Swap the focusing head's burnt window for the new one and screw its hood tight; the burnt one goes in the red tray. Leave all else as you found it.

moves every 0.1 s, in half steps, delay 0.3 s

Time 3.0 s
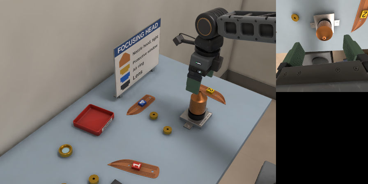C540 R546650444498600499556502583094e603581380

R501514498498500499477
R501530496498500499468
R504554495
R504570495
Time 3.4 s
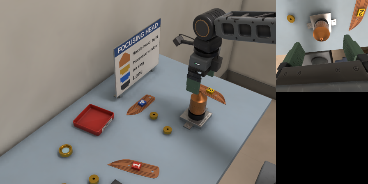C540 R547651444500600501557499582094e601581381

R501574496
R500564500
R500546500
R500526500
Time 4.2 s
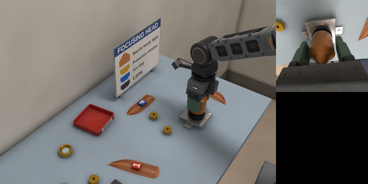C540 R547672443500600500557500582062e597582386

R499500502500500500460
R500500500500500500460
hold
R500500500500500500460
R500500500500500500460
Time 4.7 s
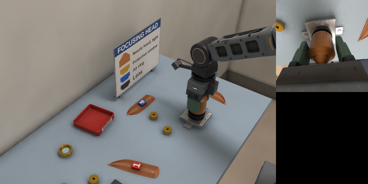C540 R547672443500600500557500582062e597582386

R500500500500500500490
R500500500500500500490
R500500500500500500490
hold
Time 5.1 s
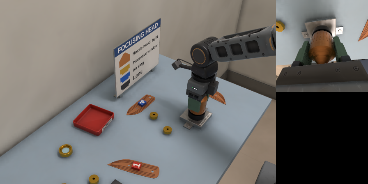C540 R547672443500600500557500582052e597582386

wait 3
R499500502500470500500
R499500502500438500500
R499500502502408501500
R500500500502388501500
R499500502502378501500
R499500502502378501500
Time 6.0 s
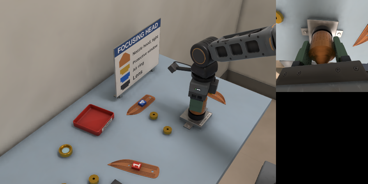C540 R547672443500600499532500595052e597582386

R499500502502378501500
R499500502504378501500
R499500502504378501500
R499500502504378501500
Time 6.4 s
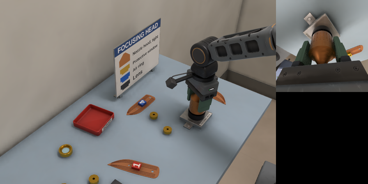C540 R547672443500600499458501591052e597582386

R499500502504378501500
R499500502503378503500
R499500502501380503500
R499500502501378503500
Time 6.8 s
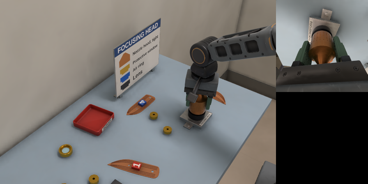C540 R547672443501600499401501514052e597582386

R499500502501378503500
R499500502501378503500
R499500502502378501500
R499500502502380501500
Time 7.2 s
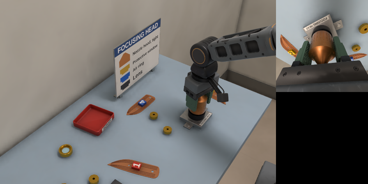C540 R548672443501600499419500441052e597582386

R499500502502380501500
R499500502502378501500
R499500502502378501500
R499500502504378501500
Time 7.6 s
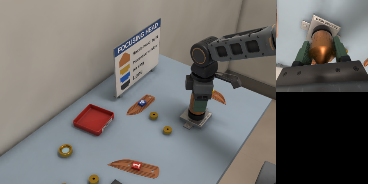C540 R547672443500600499505499400052e597582386

R499500502504378501500
R499500502504378501500
R499500502503378503500
R499500502501382503500
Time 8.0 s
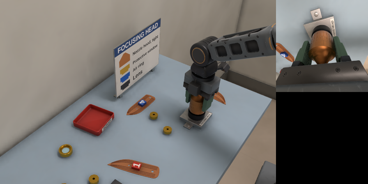C540 R548671443501600499581499441052e597582386

R499500502501398503500
R499500502501422503500
R499500502501454503500
hold
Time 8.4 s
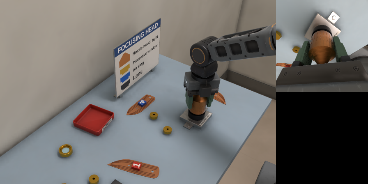C540 R548671443501600499597499523052e597582386

hold
hold
R499500502501502503510
R499500502501506503500
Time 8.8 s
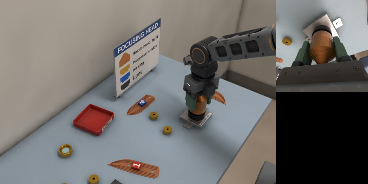C540 R547671443501600499587499549052e597582386

R499500502499530502500
R499500502499562502500
R500500500499592502500
R501500498499612502500
R500500500497620501500
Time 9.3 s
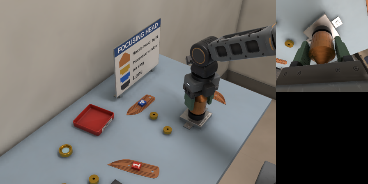C540 R547671443501600500593500537061e597582386

R500500500498622499500
R500500500498622499500
R498500499498620499500
R500500500499622502500
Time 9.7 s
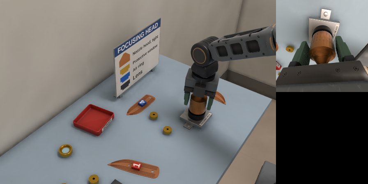C540 R547671443500600499591500458062e597582386

R500500500500622500500
R500500500498622499500
R500500500497622501500
R500500500497622501500
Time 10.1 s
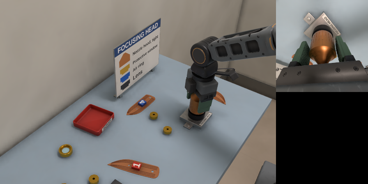C540 R547672443500600500524500403062e597582386

R500500500498622499500
R500500500498622499500
R500500500500622500500
R500500500499622502500
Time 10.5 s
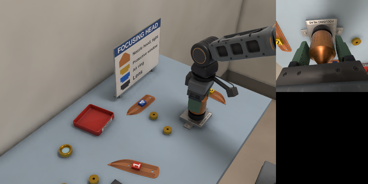C540 R547671443500600499440499420062e597582386

R500500500497622501500
R500500500497622501500
R500500500498622499500
R500500500498620499500
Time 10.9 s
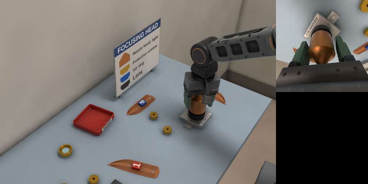C540 R547672443500600500400500496062e597582386

R500500500498620499500
R500498500500622500500
R500500500500624500500
R500500500499622502500
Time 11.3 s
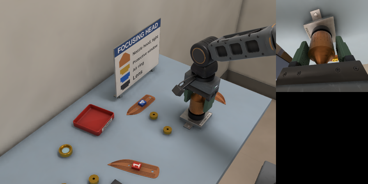C540 R547672443500600499426501567062e597582386

R500500500497618501460
R500500500498602499460
R500500500500574500460
R500500500500516500500
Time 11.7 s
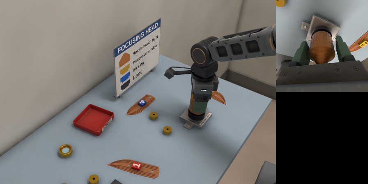C540 R547672443500600500516500599062e597582386

R500500500500458500460
R500500500500412500490
R500500500502388501490
R499500502502380501490
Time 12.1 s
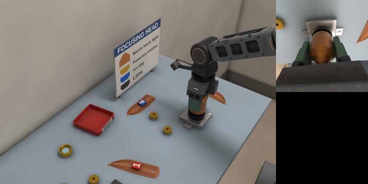C540 R547672443500600500548500588051e597582386

R501500503503378499500
R501500503503378499500
R501500503504378501500
R499500502504378501500
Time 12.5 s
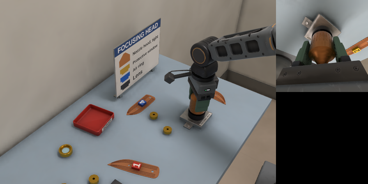C540 R547672443500600499471501596051e597582386

R499500502504378501500
R499498504504376501500
R499498504503378503500
R499500504503378503500
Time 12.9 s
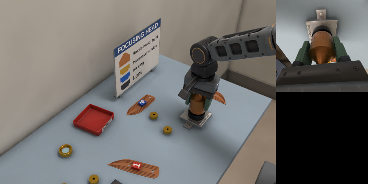C540 R547671443501600499412501548051e597582386

R499500504501378503500
R499500502501378503500
R499500502501378503500
R499498502501378503500
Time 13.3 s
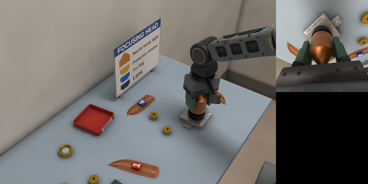C540 R548671443501600499412501452051e597582386

R497498501502378501500
R497498501502378501500
R497498501502378501500
R499498502502376501500
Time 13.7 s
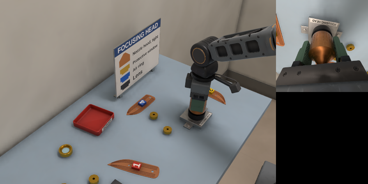C540 R548671443500600499482499402051e597582386

R499500502502378501500
R499500502504378501500
R497498501503378503500
R497498501503376503500
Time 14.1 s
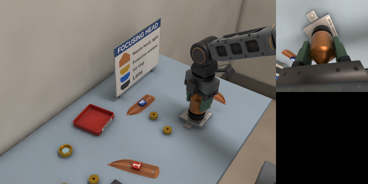C540 R548671443501600499556499417051e597582386

R497498501503382503500
R499500502501398503500
R499500502501420503500
R499500502501454503500
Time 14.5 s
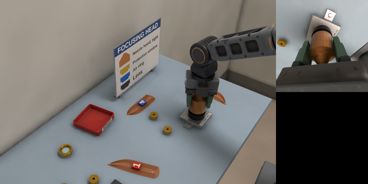C540 R548671443501600499600499503051e597582386

hold
hold
hold
R500500500499502502510
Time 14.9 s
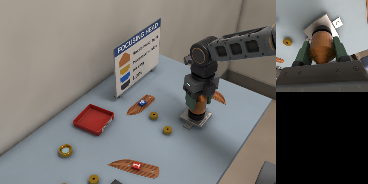C540 R547671443501600500588499548051e597582386

R500500500499506502500
R500500500499530502500
R500500500499560502500
R500500500499590502500
R500500500499610502500
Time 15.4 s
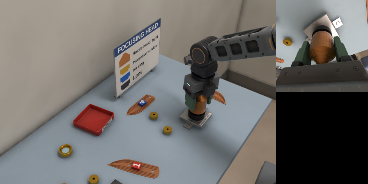C540 R547671443501600500588499548053e597582386

R500500500498620499500
R500500500498622499500
R498500499498622499500
R500500500499622502500
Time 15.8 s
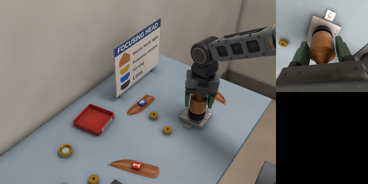C540 R547671443500600500600500490061e597582386

R500500500499622502500
R500500500498622499500
R500498500498622499500
R499500502498622499500
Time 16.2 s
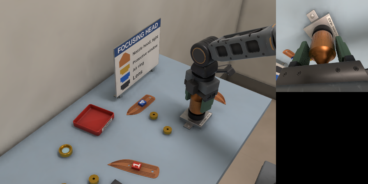C540 R547671443500600500546500411061e597582386

R500500500497622501500
R500500500497622501500
R500500500500622500500
R500500500500622500500
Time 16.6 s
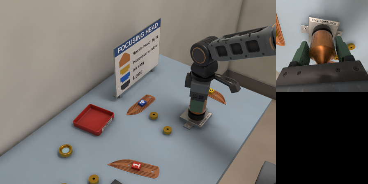C540 R547671443500600500470500405061e597582386

R500500500497622501500
R500500500497622501500
R500500500498620499500
R500500500498620499500
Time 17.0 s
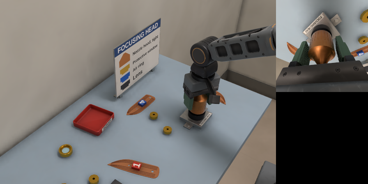C540 R547671443500600500403500474061e597582386

R500500500500622500500
R500500500500622500500
R500500500497622501500
R500500500497622501500
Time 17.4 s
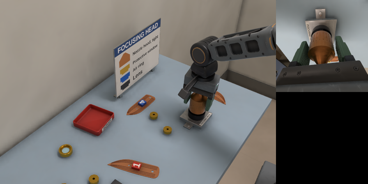C540 R547671443500600499419500558061e597582386

R500500500500622500500
R500500500500620500460
R500498500499602502460
R500498500497574501460
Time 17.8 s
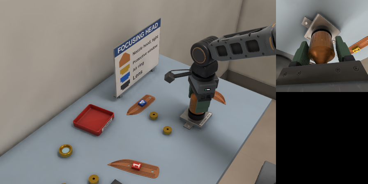C540 R547671443500600499483501599061e597582386

R500500500500516500500
R500502500501458498460
R500500500501412498490
R500500500502388501490
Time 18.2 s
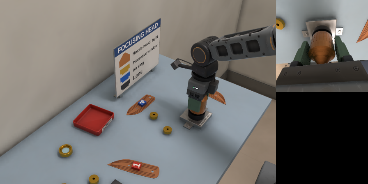C540 R547671443500600500553501585057e597582386

R502500501502378501490
R501500503503378499500
R501500503503378499500
R501500503504376499500
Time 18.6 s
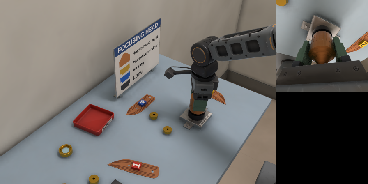C540 R547671443500600499492501600051e597582386

R501500503504378501500
R499500504504378501500
R499500504504378501500
R499500504503378503500
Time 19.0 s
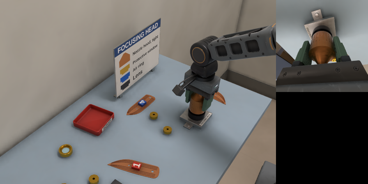C540 R547671443501600499418501557051e597582386

R499500504503378503500
R499500504501376503500
R499500504501378503500
R497500503501378503500
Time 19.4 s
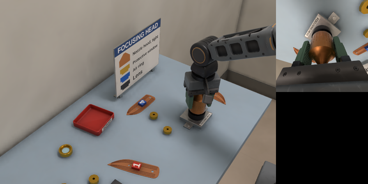C540 R548671443501600499401501483051e597582386

R497500503502378501500
R497500503502378501500
R497500503502378501500
R497500501502378501500
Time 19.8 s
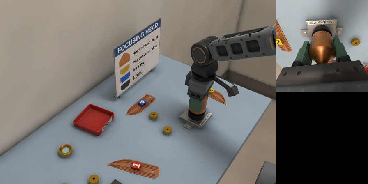C540 R548671443501600499451500413051e597582386

R497500501503378503500
R497500501503376503500
R497500501504376501500
R497500501504378501500
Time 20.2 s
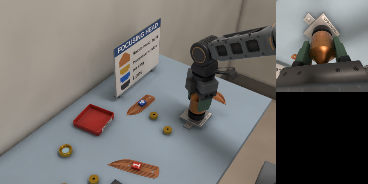C540 R548671443501600499546499411051e597582386

R497500501503378503500
R497500501501382503500
R498500499501398503500
R498500499501420503500
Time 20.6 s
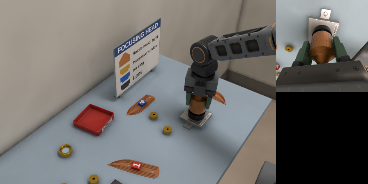C540 R548671443501600499598499481051e597582386

R500500500501454503500
hold
hold
hold
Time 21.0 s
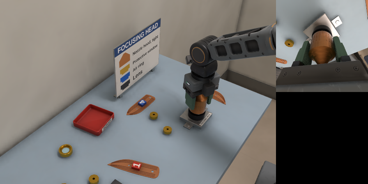C540 R547671443501600499589499546051e597582386

R500500500499500502510
R500500500499506502500
R500500500499526502500
R500500500499552502500
R500500500499578502500
R500500500499596502500
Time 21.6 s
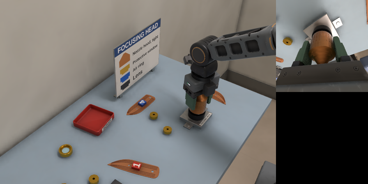C540 R547671443501600500588499548051e597582386

R500500500500604500500
R500500500498606499500
R497500501498606499500
R499500502500606500500
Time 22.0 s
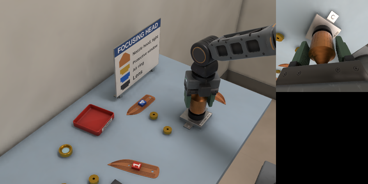C540 R547671443500600499600500507061e597582386

R500500500500606500500
R501500498499606502500
R500500500497606501500
R500500500497606501500
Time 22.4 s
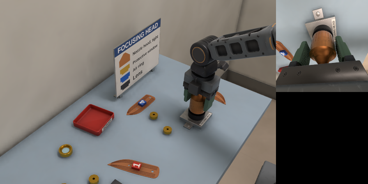C540 R547671443500600500570500429061e597582386

R500500500498606499500
R500500500498604499460
R500500500500588500460
R500500500500564500460
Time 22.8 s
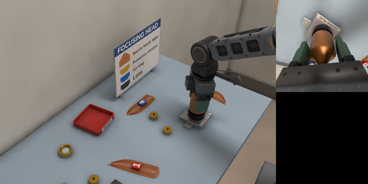C540 R547671443500600499500499400061e597582386

R500500500500514500500
R499500502500462500500
R500498500500424500460
R500496500502404501490
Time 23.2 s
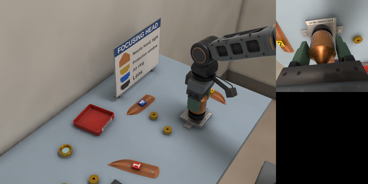C540 R547671443500600500441500419061e597582386

R499494502502394501490
R499492502502392501490
R501492503503392499500
R501492503502394501500
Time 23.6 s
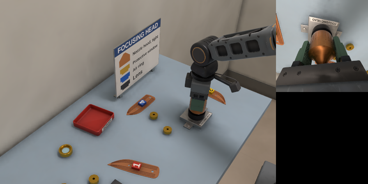C540 R547671443500600499482499402052e597582386

R501492503504394501500
R499492502504394501500
R499492504504394501500
R499494502504394501500
